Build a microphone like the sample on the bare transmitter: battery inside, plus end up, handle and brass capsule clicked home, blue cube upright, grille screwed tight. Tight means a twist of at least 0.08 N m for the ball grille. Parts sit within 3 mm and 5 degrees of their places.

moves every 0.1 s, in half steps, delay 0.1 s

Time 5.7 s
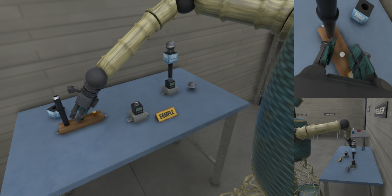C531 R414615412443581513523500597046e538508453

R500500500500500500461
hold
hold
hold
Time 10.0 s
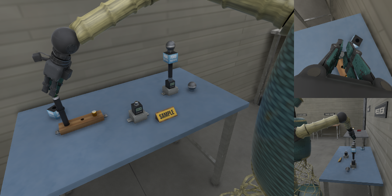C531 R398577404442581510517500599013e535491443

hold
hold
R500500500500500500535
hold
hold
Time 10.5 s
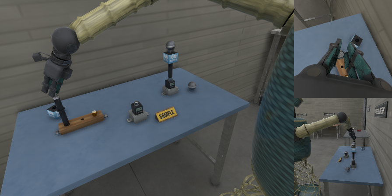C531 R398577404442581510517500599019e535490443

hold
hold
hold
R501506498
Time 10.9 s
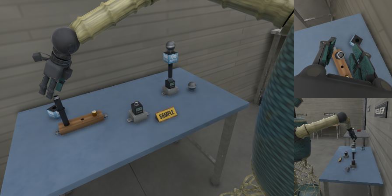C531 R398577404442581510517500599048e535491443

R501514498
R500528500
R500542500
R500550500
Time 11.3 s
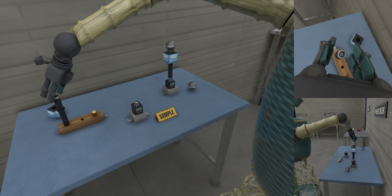C531 R398580404442581510517500599048e534492443

R500550500
R501544498
R501530498
R501516498
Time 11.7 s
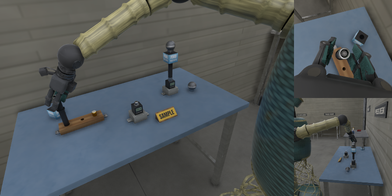C531 R398592404442581510517500598048e532497443

hold
hold
R500500500500500500464
hold
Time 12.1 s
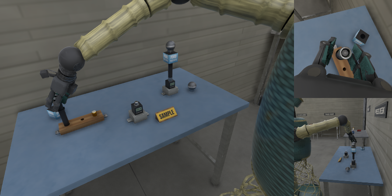C531 R398593404442581510517500599048e532498443

hold
hold
hold
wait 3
R500488497
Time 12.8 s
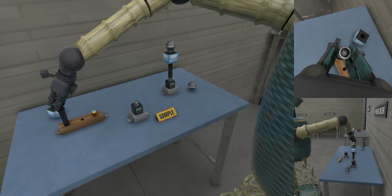C531 R398593404442581510517500599025e532499443

R500474497
R500452500
R504438501
R513432503
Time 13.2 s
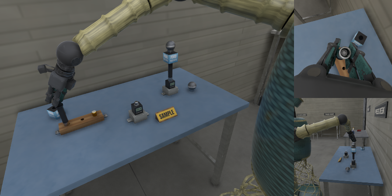C531 R398588404442581510517500598025e533496443

R526438506500502500500
R552454512500504500500
R578470516500504500500
R593480520500506500500
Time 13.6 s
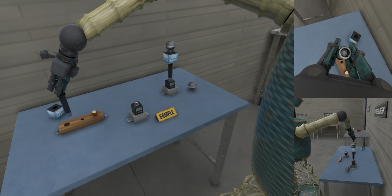C531 R407575405442581511519500598025e539487446

R601484522
R601486522500506497500
R603486524501508498500
R603488521501506498500
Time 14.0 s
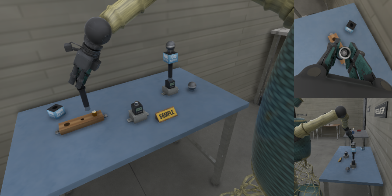C531 R428571410443581514523500597025e554477455

R603486521498506499500
R603486524498506499500
R603488524500506497500
R600488521501506498500
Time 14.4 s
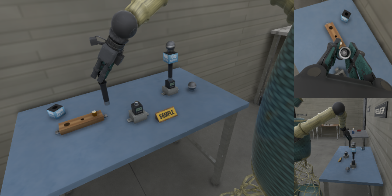C531 R450568414443581516527500596025e571471463

R590488518501506498500
R567492514
R542494509498504499500
R519498505
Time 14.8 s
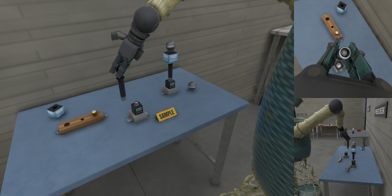C531 R466566417444581518530500595025e586467469

R504500501
hold
hold
R513500500
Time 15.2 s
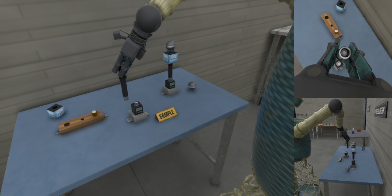C531 R468566418444581518531500595025e588467469

R526502501
R536504501
R540504502
R536506501
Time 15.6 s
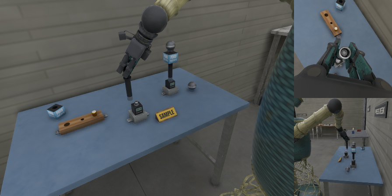C531 R474567418444581518531500595025e592467471

R528508500
R518510500
R508512499
R503514500
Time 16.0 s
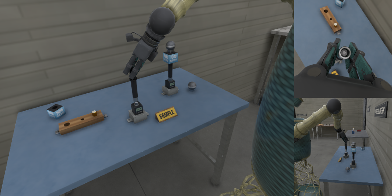C531 R479569418444581518531500595025e596468473

R500516500
R500518500
R501518498
R501512498
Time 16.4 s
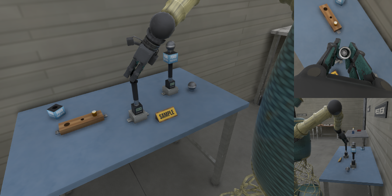C531 R480573418444581518531500595025e595470473

R500508497
hold
hold
R500504500
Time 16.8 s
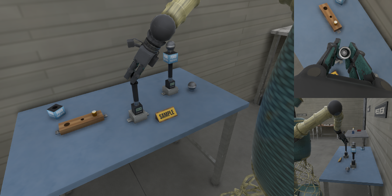C531 R480574418444581518531500595025e594471474

hold
R500506500
R497514500
R496522502
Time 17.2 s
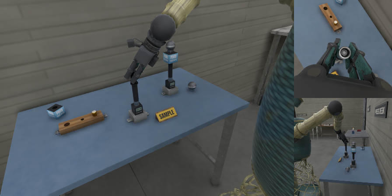C531 R480574418444581518531500595025e594471474

R497532503
R497538503
hold
R496530502
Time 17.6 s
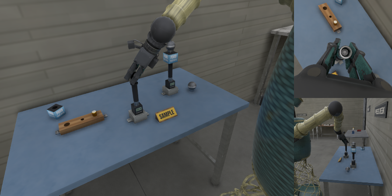C531 R480575418443580518532501595025e594472474

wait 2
R498516499
R500504497500498497523
R500500497
hold
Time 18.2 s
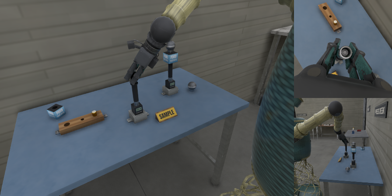C531 R480575418444581518532500595030e594472474

hold
R498494499
R491476498500490500500
R477458499500480500500
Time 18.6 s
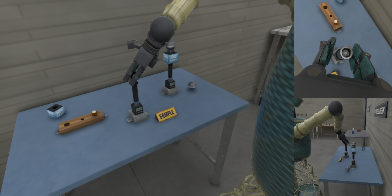C531 R480575418444581518531500595048e594471474

R445466501500474500500
R411488504500470500500
R392504504501468498500e442516488
R395508503500468500500
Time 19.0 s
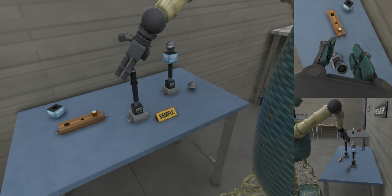C531 R468569418442581508513500599048e592469472

R408518501499468502500
R418532502499468502500
R428552502500468500500
R438570500500468500500
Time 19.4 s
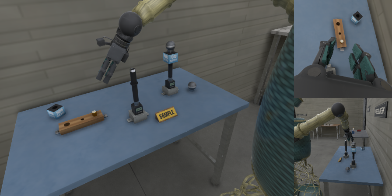C531 R450572419442581496493500600048e579475470

R450586500499468502500
R459594499499468502500
R462598499499468502500
R464590499500470500500
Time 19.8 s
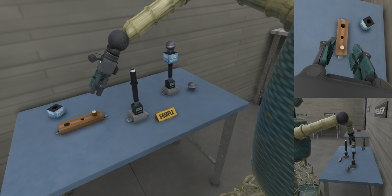C531 R436590420445581481466500594048e569494473

R474566499500478500500
R486542498499488502500
R496518499499494502500
R500506500500498500500
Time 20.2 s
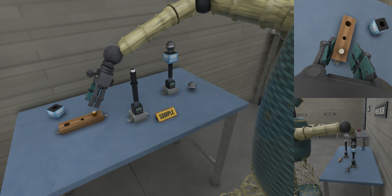C531 R430604420449581472451500587048e564512474

R500500500
hold
hold
hold
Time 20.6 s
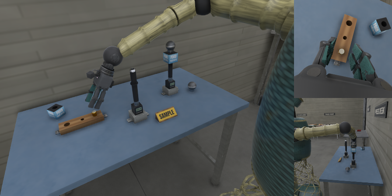C531 R430605420449581471451500587048e564513474

R491512495
R482526493
R484540494
R490542497
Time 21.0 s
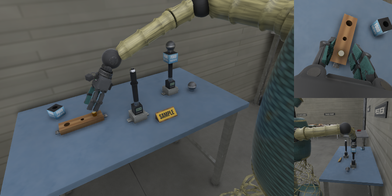C531 R428609419449581471451500587048e561515473

R496534499
R498522499
hold
hold
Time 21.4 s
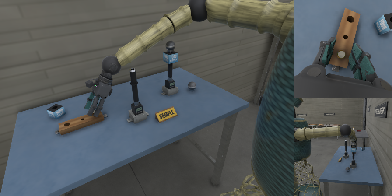C531 R427615419450581471451500587048e559520472

R500500500
R500500500500500500461
hold
hold
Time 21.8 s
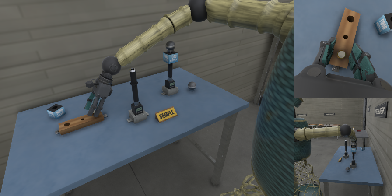C531 R427616419449581471451500587047e559520472

hold
hold
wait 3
R500490500
R500474500
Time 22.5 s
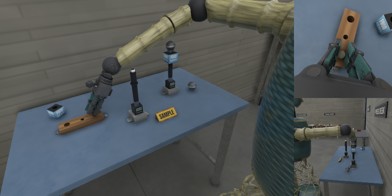C531 R427616419449581471451500587021e559520472

R501450498
R504432498500504500500
R513418500500512500500
R524412502501520498500
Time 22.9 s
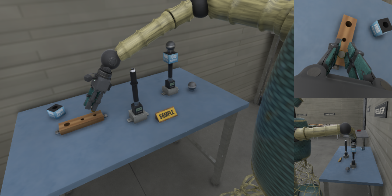C531 R427608419449581471451500587021e561514473

R534408503501528498500
R543406502501534498500
R552408500500538500500
R560414500500538500500
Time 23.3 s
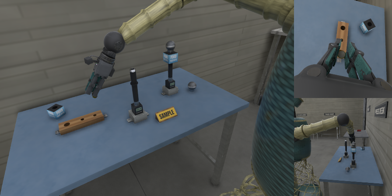C531 R434586419444581482470500595021e567491471

R568422500501538498500
R575430501501538498500
R582432501501538498500
R585436501501538498500e563438490
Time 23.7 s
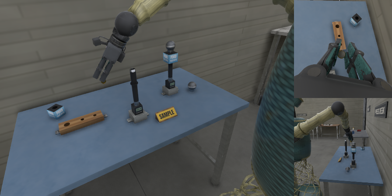C531 R446571419441581496494500600021e579468466

R584438500501538498500
R575444501501534498500
R557458501500526497500
R537474500500516497500
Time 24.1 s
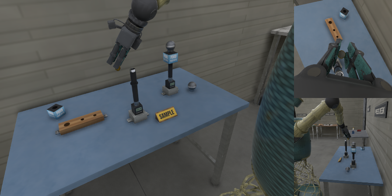C531 R466556418443581514524500597021e592456463

R516490500501508498500
hold
hold
hold
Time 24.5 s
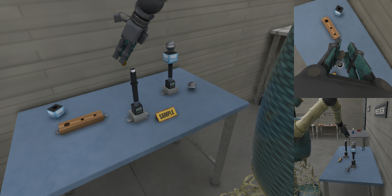C531 R471552419445581518531500595021e596452462

R508502499
R518502500
R527504499
R530506499
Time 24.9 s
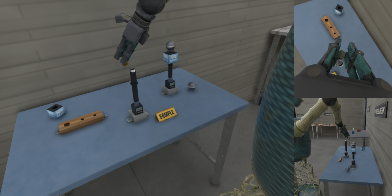C531 R473552418445581519531500595021e597452463

R527508499
R521508500
R513508500
R506510500
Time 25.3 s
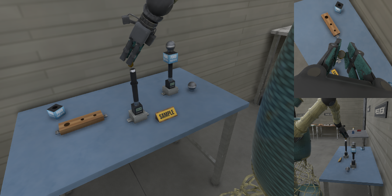C531 R478554418445581518531500595021e601453464

R503512500
R500512500
R500512500
R498512499
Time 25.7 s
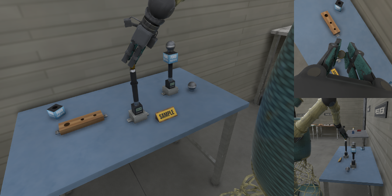C531 R479557418445581518531500595021e600454465

hold
hold
R500512500
R499516502
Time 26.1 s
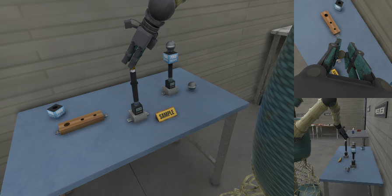C531 R479557418445581519531500595021e600454465

R497522503
R497524503
R497526503
hold
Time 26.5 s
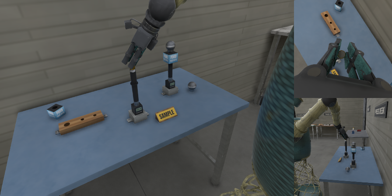C531 R479558418444581519531500595021e600455465

hold
hold
R497512500
R500502500498500499527
R500500500
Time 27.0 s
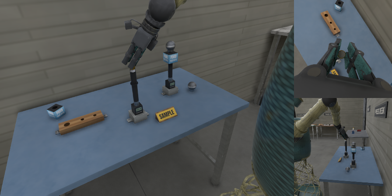C531 R479558418444581518531500595021e600455465

R500498500
hold
hold
hold
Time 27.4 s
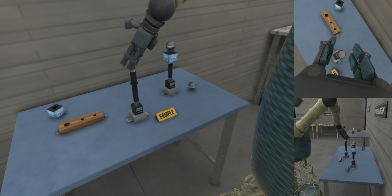C531 R479558418444581518531500595048e600455465

hold
Re495474478
Re490450455
Re489440444
Re488440440
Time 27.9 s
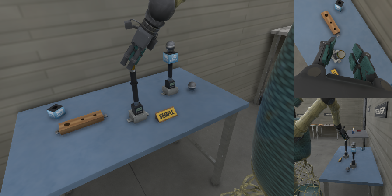C531 R479558418444581518531500595048e599449461

Re486442436
Re484444435
R500500500e484446432
Re484450432
